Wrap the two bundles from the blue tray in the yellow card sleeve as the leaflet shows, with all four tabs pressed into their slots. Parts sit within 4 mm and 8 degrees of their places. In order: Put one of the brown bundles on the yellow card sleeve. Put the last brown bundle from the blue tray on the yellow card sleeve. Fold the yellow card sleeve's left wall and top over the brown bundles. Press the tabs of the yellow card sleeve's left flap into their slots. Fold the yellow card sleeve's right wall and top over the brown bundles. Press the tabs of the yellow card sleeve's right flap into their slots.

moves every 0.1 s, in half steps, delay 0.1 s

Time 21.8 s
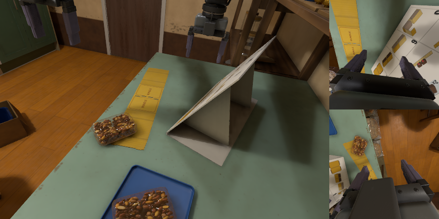C538 R437537370500600500404500529094e440487461 L541555400500600500596500471094e563510488

hold
R495510505500498500500 L499502506
R488526514500496500500 L496504517500498500500
R477548527500492500500 L489510536500494500500
R469566536500486500500 L485514554500490500500
R463576544500484500500 L482520574500488500500
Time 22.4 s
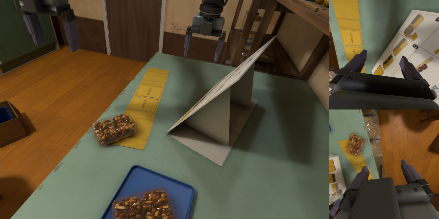C538 R433545374500600500403500524094e439490464 L539556406500600500597500474094e564509491

R459578550500484500500 L479524587500486500500
R455574557500482500500 L475526595500486500500
R454568563500478500500 L473526596500486500497
R453558569500474500500 L473526594500484500500
R451548577500472500500 L475526595500484500496
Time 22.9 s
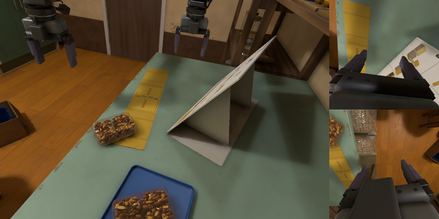C538 R421565390500600500400500505094e435498477 L532563430501600500599499487094e576505507

R450540579500472500500 L475526595501484502500
R449538582500472500500 L473526596501484502500
R453532585500472500500 L471524596500486500500
R454526588500472500500 L473524594500486500500
R460520589500470500500 L473526594500484502500
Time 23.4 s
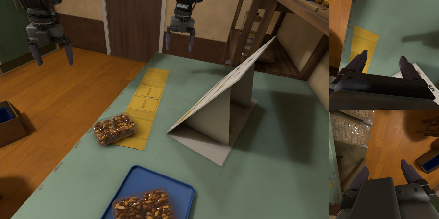C538 R407576415500600500403500475094e433507499 L524571459500600500600500504090e598497507

R500500498500500500500 L500500498500500500497
L500500500500498500497
L501498494500500500500
L504498491500502500497
hold
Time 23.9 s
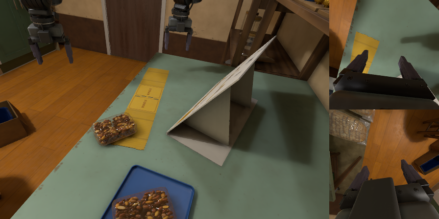C538 R406576415500600500403500475094e433507499 L524571459500600500600500504087e598497507

hold
B501500505
B505499515
L501500496 B509498529
B514498542
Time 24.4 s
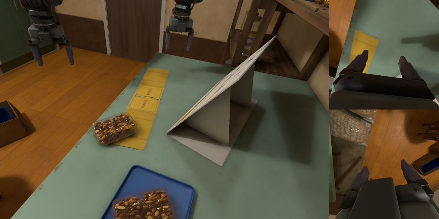C538 R409576411500600500404500473094e432507497 L525571459500600500600500507087e597497508

B518497553
B521497562
B523497569
B524497572
B525497573
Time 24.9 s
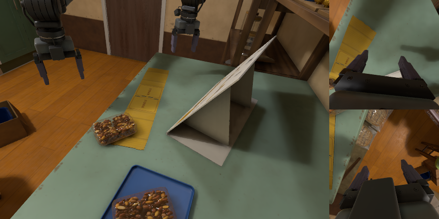C538 R433576378500600500414500449094e434507466 L533571454500600500595500532087e589497521

B524497571
B522498566
B519498557
B516498547
B512498535
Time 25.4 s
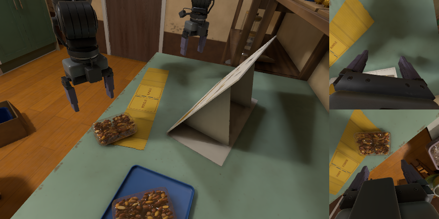C538 R462576354500600500428500430094e442507440 L542571451500600500585500553087e581497530

B507499521
B502500508
B500500501
B500500501
B501500503
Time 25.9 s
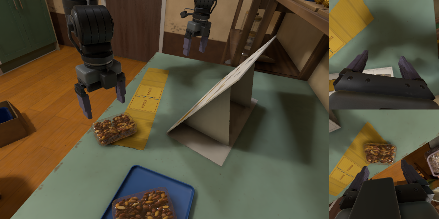C538 R467576351500600500431500428094e444507436 L543571451500600500583500556087e579497531

B501499504
B502499505
B502500506
B502500506
B503499507
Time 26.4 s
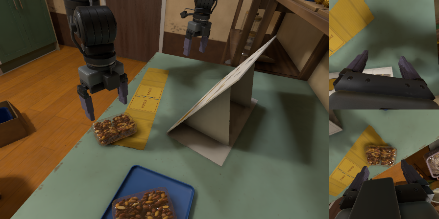C538 R470576349500600500432500426094e445507434 L544571451500600500581500558087e578497532

B503499509
B503500510
B503500510
B504499511
B504499512
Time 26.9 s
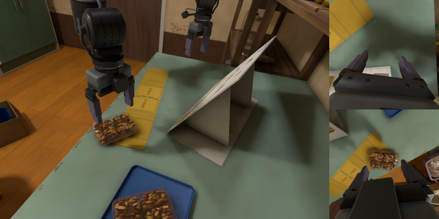C538 R475576347500600500435500424094e447507431 L545571451500600500579500561087e577497533

B504499513
B504499513
B505499514
B505499515
B505499515
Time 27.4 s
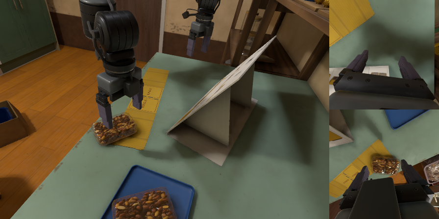C538 R483576343500600500439500421094e450507425 L547571451500600500576500565087e574497534

B505500515
B506500516
B506499517
B506499517
B505499517
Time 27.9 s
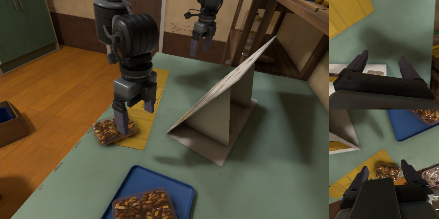C538 R491576339500600500444500417094e454507421 L549571451500600500572500569087e572497535

B506499518
B506499518
B506499518
B506499518
B506499518
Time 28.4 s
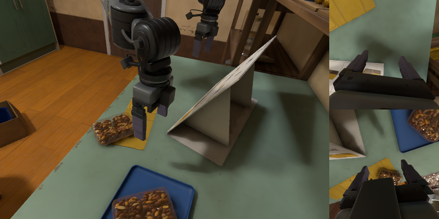C538 R502576336500600500450500413094e460507413 L552571451500600500567500575087e568497537

B506499517
B506499517
B506499517
B505499518
B505499517
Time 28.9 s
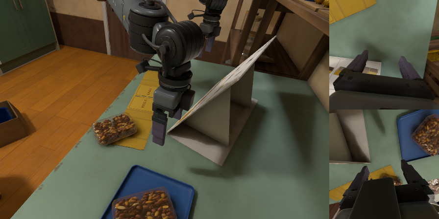C538 R513576333500600500456500410094e465507407 L554571451500600500562500579087e565497539

B506499516
B506499516
B505499516
B505499515
B505499515
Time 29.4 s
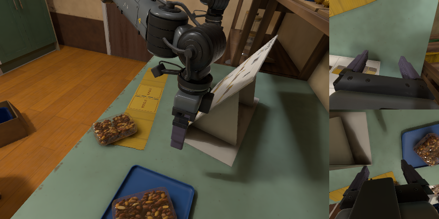C538 R521576331500600500461500408094e469507403 L556571452500600500557500582087e562497539

B505499514
B504499513
B504499512
B504500512
B504500511
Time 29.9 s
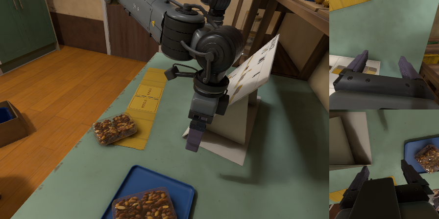C538 R529576330500600500466500406094e473507399 L558571452500600500553500585087e559497540

B503499510
B503499509
B503500509
B502500508
B502499506
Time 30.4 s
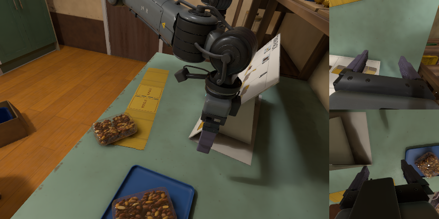C538 R535576329500600500470500405094e477507397 L559571453500600500550500587087e557497540

L498500501 B502499505
B502500504
B501500504
hold
hold
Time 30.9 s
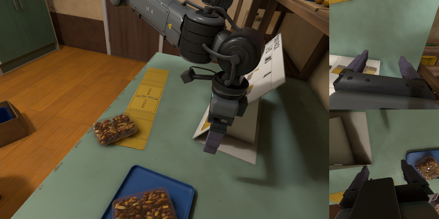C538 R538576329500600500471500404094e479507395 L560571453500600500548500588087e556497541

B501500501
B502500504
B502500507
hold
hold
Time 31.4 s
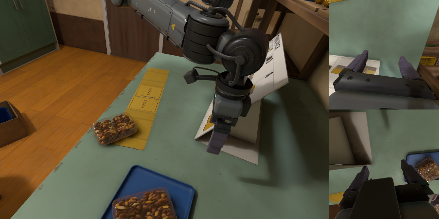C538 R540576329500600500473500404094e480507394 L561571453500600500547500588087e556497541

hold
hold
hold
R490498501508488493500 L485504505500498500497
R482498503516478489500 L467510510500494500497
R485502507519474486500 L453512512500492500500
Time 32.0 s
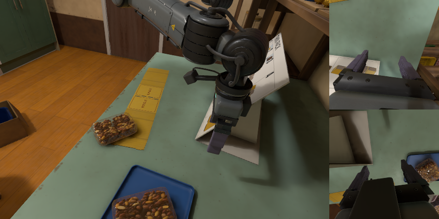C538 R538575329503600504478505403094e483507396 L558571454500600500546500589087e558497541

R490504509519474486500 L448514514500492500500
R495502510519474486500 L444514515500492500500
R497504511519474488500 L442516515500490500500
R499504511519474486500 L442516515500490500500
R500502513519474486500 L442514515501492502500
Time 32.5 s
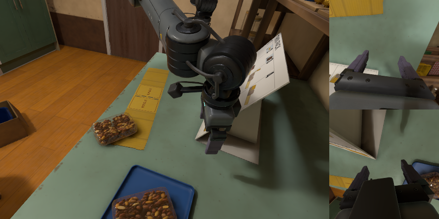C538 R536577332512596524505524403094e492504394 L543575458501600500538499593084e570498538

R500504515519474488500 L443514517499492502500
R500504515519474488500 L442516515498490501500
R500504513519474486500 L444516515500490500500
R500504513519474486500 L443514513500492500500
R498504513519474486500 L442514515500492500500
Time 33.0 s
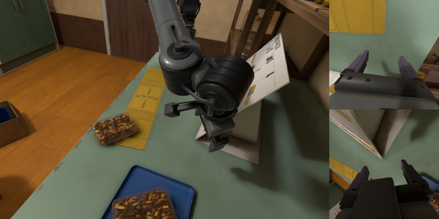C538 R536578336516588545532538414094e497500385 L528580462500600500530500596084e571501532

R500504515519474486500 L442516515500492500500
R500502513519474486500 L442516515500490500500
R500500515517476487500 L443514517501490502500
R504500522514482490500 L446514516501492502500
R511502530510486493500 L452512514500494500500
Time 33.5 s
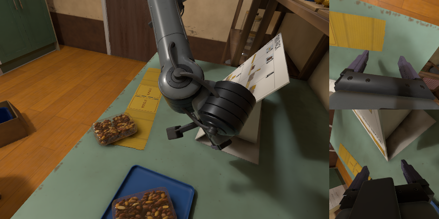C538 R536578340514577563557546432094e497494373 L512584466500600500521500598084e563504528

R513502536507490496500 L467508510500494500500
R514498533507490496500 L480504504
R516500533507490496500 L493502504
R514498527505492496500
R507498515503496497500
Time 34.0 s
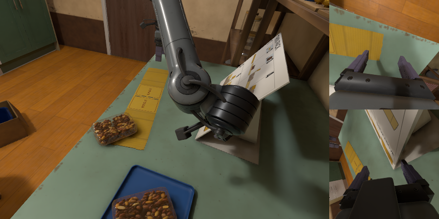C538 R540578349510572569565548441094e498494374 L506586468500600500518500598084e559504527

L500500500
hold
R500500500
R499500502
R487500504
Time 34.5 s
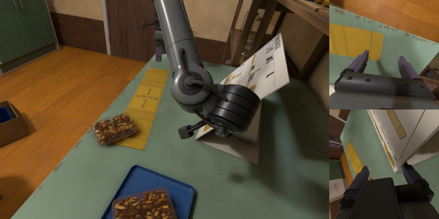C538 R541578350510570570567548442094e499494374 L506586468500600500518500598084e559504527

R472498504500502500500
R462498507498502501500
R461500510498502501500
R463500509
R461500508501502502500
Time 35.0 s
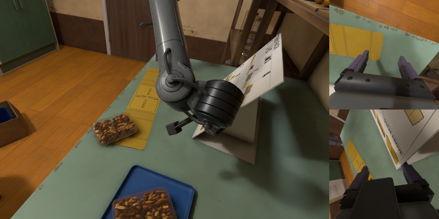C538 R533578352511571569566547441094e499497381 L506586468500600500518500598084e559504527

R460500506e505518551
R461498508501502502500e501522566
R462498511498502501500e493518559
R462498507e485516546
R466498504e480516537
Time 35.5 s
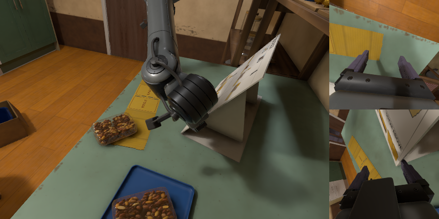C538 R522578354512572569564547439094e497503396 L506586468500600500518500598084e559504527

R475498506500502500500e481514529
R487500504e488506516
hold
hold
R502500499
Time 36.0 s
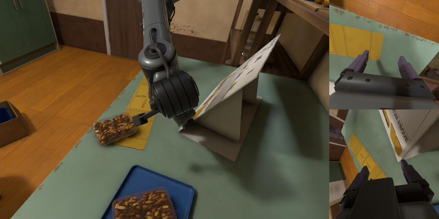C538 R517577355513572568563547438094e495504400 L506586468500600500518500598084e559504527

hold
hold
R498502499499500502500
R483508493493502506500
R459516483485504513500
